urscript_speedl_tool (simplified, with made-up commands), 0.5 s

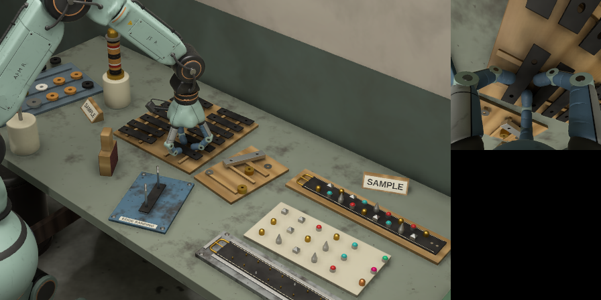R -75 1118 1564, -1 100 0, 65 1 76, 28, tips 0 -26 132, 17 11 132, -16 11 131. Base. Camera 1133, 1 58 81, 100 -2 0

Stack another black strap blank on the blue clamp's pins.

speedl(in_tool([-0.018, -0.042, -0.114, 0.00, 0.00, 0.26]), a=5)
rq_move(235)
set_thumb([0.000, 0.000, 0.000])
set_index([-0.004, -0.001, -0.002])
set_middle([0.005, -0.002, -0.002])
set_base([0.000, 0.000, 0.000])
